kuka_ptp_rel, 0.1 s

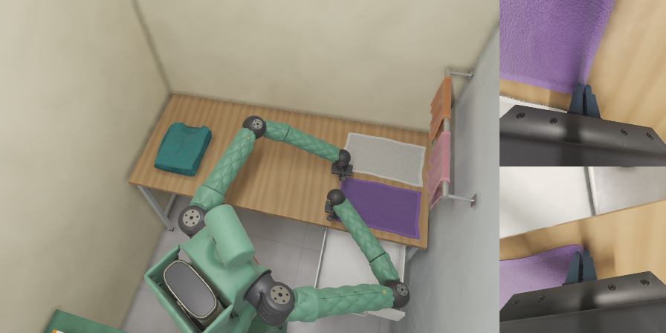R joints 65 37 -79 113 -115 98 -138, 687 -95 837, 5 -9 -99, -49 86 -10, 4. L joints 98 20 -122 81 104 -56 86, 891 30 837, 5 -9 -99, -50 86 -11, 4. Torso joints 669. Base. Camera -103 -501 2698, 31 44 -84, 72 -69 -10

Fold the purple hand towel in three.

R: PTP_REL {A1 0.33, A2 -0.48, A3 -0.28, A4 0.32, A5 -0.37, A6 0.76, A7 0.73}
R: GRIP(0.0)
L: PTP_REL {A1 0.45, A2 0.68, A3 -0.22, A4 0.93, A5 -0.04, A6 0.95, A7 0.10}
L: GRIP(5.9)
